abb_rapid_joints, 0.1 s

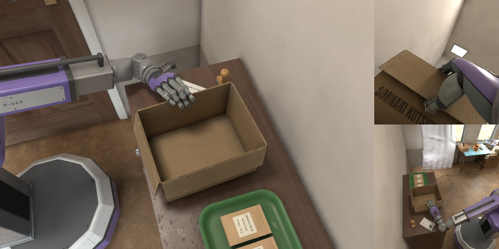R joints -10 75 95 -110 -85 108, 690 -111 119, 33 -89 -32, 12 -30 95, 73, tips 15 4 122, 21 97 121, 4 85 123, -13 86 120, -28 92 103. Torso joints 629. Camera 575 -546 816, 12 47 -87, 96 -28 -2
MoveAbsJ [-9.8,74.8,95.0,-110.4,-85.1,107.5], vmax, fine, tool0;
g_MoveTo 72.6;
Set_thumb [14.9,3.6,122.1];
Set_index [21.2,97.2,121.0];
Set_middle [4.0,85.2,123.0];
Set_ring [-12.5,86.2,119.6];
Set_little [-27.7,92.3,103.0];
Set_torso [629.3];

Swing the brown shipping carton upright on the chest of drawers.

MoveAbsJ [-9.8,74.7,95.3,-110.5,-85.2,107.6], vmax, fine, tool0;
g_MoveTo 76.0;
Set_thumb [14.8,1.2,122.2];
Set_index [21.2,98.1,121.0];
Set_middle [4.0,87.2,123.0];
Set_ring [-12.5,88.5,119.6];
Set_little [-27.6,93.9,102.8];
